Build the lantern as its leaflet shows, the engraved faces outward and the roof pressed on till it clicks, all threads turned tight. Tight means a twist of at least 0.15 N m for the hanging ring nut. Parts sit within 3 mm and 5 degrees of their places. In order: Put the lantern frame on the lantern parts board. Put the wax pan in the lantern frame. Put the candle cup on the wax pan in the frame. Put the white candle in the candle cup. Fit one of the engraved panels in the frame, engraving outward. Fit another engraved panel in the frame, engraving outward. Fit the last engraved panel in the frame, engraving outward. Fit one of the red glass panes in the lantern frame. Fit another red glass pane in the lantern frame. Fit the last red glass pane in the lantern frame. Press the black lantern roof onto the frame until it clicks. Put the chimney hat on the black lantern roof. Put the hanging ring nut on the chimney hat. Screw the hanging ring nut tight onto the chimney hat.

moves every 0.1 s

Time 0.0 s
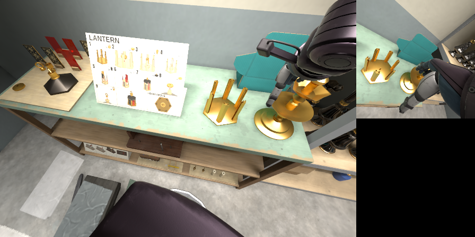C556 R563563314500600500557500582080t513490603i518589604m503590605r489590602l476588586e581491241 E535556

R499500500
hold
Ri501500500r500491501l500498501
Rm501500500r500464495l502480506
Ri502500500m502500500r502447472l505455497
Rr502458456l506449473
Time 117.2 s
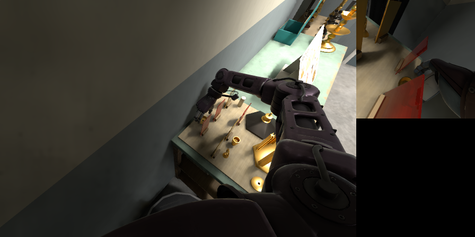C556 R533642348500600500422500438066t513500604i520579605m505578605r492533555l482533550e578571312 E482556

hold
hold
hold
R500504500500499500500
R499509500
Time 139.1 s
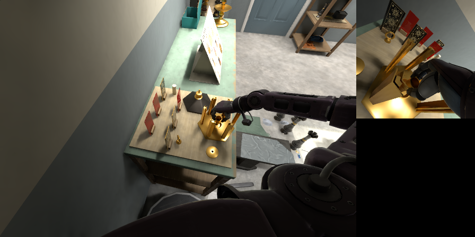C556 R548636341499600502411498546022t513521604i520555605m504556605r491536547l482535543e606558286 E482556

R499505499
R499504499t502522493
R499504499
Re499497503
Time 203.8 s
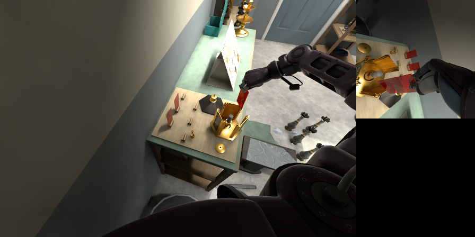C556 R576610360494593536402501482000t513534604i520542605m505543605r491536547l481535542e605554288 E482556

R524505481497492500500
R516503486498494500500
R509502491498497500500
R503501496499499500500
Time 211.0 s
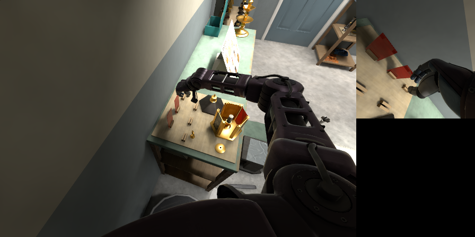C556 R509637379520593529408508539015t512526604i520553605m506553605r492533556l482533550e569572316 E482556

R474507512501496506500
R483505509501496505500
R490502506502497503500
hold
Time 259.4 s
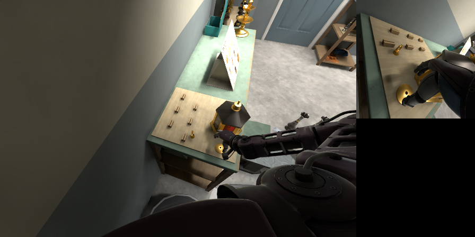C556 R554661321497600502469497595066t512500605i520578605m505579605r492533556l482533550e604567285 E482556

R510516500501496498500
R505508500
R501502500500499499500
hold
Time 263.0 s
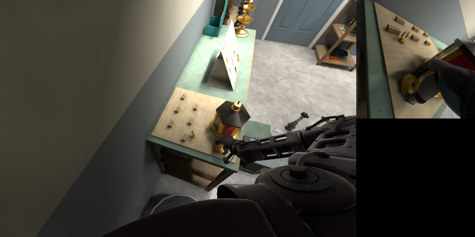C556 R556672321499600502466498594045t512507604i520565606m505565605r492533549l482533544e602573287 E482556

R499487500
R499491499
Rr500501499l500501499
hold
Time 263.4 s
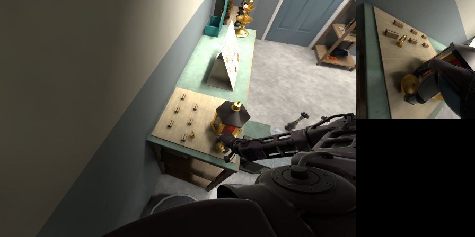C556 R556668321499600502466498594045t513507604i520566605m506565606r491534548l482534543e603571286 E482556

hold
R500492498500499500500
R500483497501497500500
R499473496501496500500t501514499r500501499l500501500
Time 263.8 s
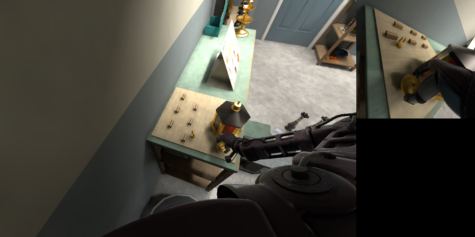C556 R556665321499600503464497593045t513507604i520566605m506565606r492535548l482535543e604569285 E482556

R498465496501495500500
R496456497501495499500
R494449500501494499500
R490446506501495500500
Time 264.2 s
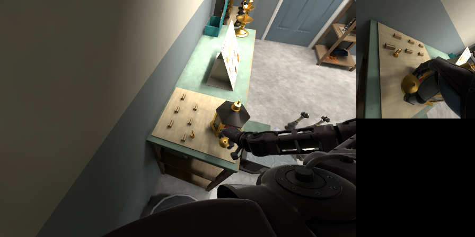C556 R555648320500600504458496591045t513507604i520566605m506565606r492536547l482535543e609558279 E482556

R487447512
R484450517500499500500
R483451521
R486453525500498499500
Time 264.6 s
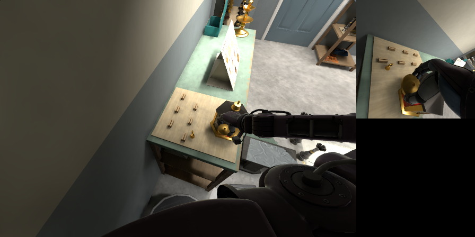C556 R550627327500600505455496589045t513507604i520566605m506565606r492536547l482536543e611551275 E482556

R492457527499495499500
R502468524499492499500
R511480518499490499500
R516487515499489499500
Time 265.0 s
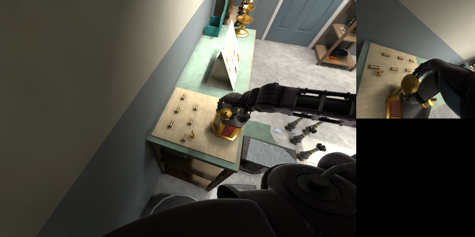C556 R550614336501600504447497585045t513507604i520566605m506565606r492536547l482536543e612549274 E482556

R518488515499488499500
R518491515500488499500
R519495515500488499500
R520498514499487499500
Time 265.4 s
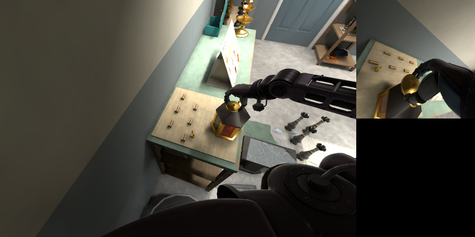C556 R557611342502600503435499576045t513507604i520566605m506565606r492536547l482536543e612547274 E482556

R520499514499487499500
R520501518499487500500
R518504522499488500500
R513506520500490501500
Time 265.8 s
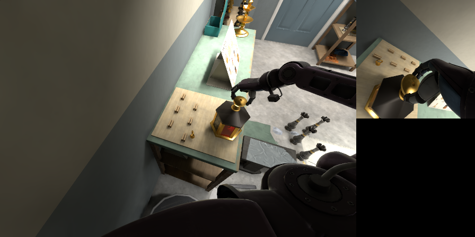C556 R567611350501600502421500562045t513507604i520566605m506565606r492536547l482536543e610550278 E482556

R506505514500494501500
R502503507500497500500
hold
hold
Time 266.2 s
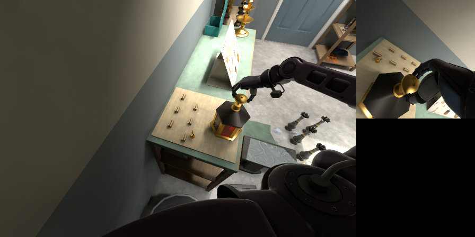C556 R569613354500600501418499557045t513507604i520566605m506565606r492536547l482536543e609552281 E482556

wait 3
R499499499
hold
hold
R498500499
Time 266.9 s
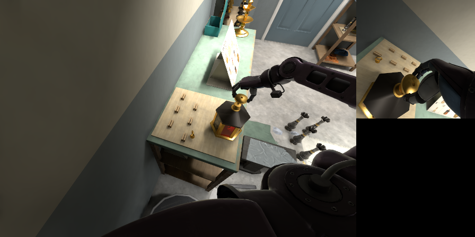C556 R569613354501600502418499557045t513507604i520566605m506565606r492536547l482536543e609552281 E482556

R498503499
R498505499
R499505499
R499505499
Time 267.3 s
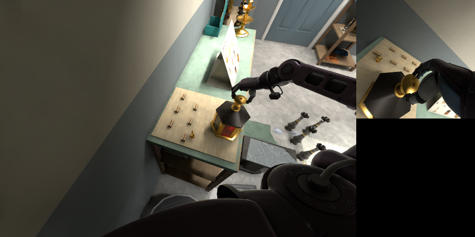C556 R569615353501600502418500557045t513507604i520566605m506565606r492536547l482536543e609552281 E482556

R498505499
R498505499
R499505499
R499505499
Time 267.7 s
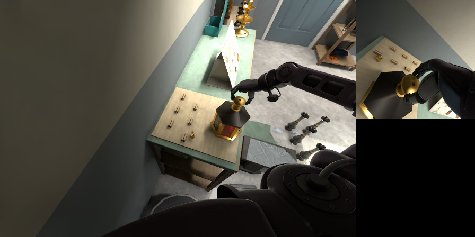C556 R569617353501600502418500557045t513508604i520566605m506565606r492536547l482536543e609553281 E482556

R499505499
R499505499
R499505499
R499504499
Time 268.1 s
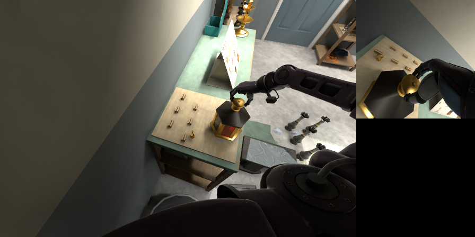C556 R569620353501600502418499557045t513508604i520566605m506565606r492536547l482536543e608554282 E482556

R499504499
R499503499
R499502499
hold
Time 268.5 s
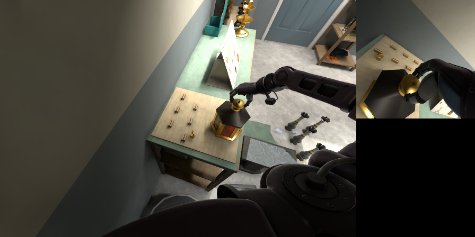C556 R569621353501600502418499557045t513508604i520566605m506565606r492536547l482536543e608554282 E482556

hold
Rt501511499i500496499m499494498
Rt500504500i500499500m500498500
Rt500499500i500501500m500501500
Rt500497500i500503500m500503500
Rt500495500i500505500m500505500
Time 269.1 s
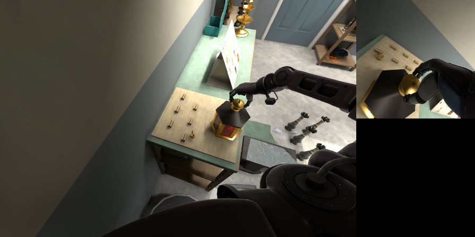C556 R569621353501600502418499557049t512506604i520568605m505567606r492536547l482536543e608554282 E482556

Rt500489500i500513500m500514500r500500503l500498502
Rt500494500i500511500m500512500r500499503l500499502
Ri500506500r500498506l500499504
Rt500496500i500507500m500508500r500500504
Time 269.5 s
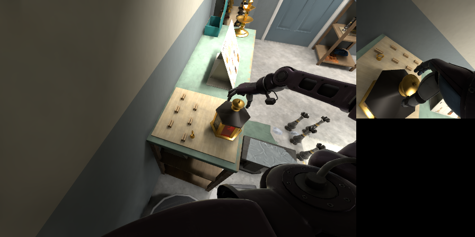C556 R569621353501600502418500557070t512498605i520580606m505581606r492534552l482534546e608554282 E482556

R498494500t500491499i500508500m500510500r500500503l501498503
R499487500i500507498r500500502l501499502
R499481499m500504499r500499502l501499502
R499479499i500503499
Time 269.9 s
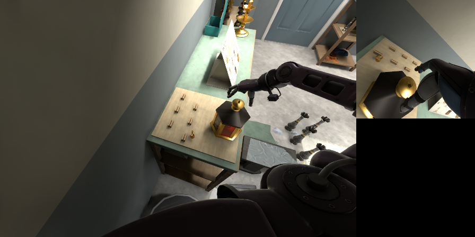C556 R569616353501600502418499557080t512490603i520586605m505590605r492534555l482533549e609553282 E482556

R499482499r500500501l500500501
R499486500l500500501
R499493499
R499497500500500501500
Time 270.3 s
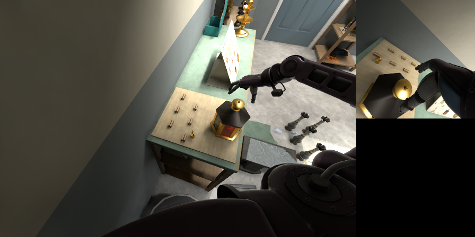C556 R569611353500600502418499557080t512489603i520589604m505590605r492534555l482532550e609552280 E482556

hold
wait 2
Rm500499500
Ri498500500m499487500
Ri495500499m499460488
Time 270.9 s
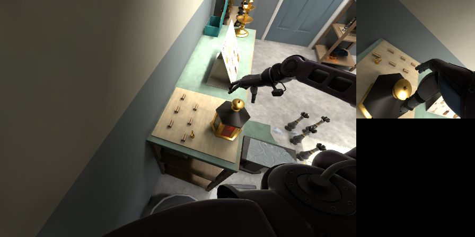C556 R569611354500600502418499557080t512489603i519589604m505586605r492534555l482532550e609552280 E482556

Ri494500499m499454471
Ri495501499m500466461
Rm501486470
Rm501496486
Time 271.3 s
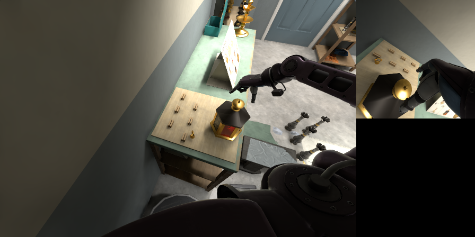C556 R569611354500600502418499557060t512489603i513586605m505538567r492534555l482532550e609552280 E482556

Rm501499495
hold
hold
hold
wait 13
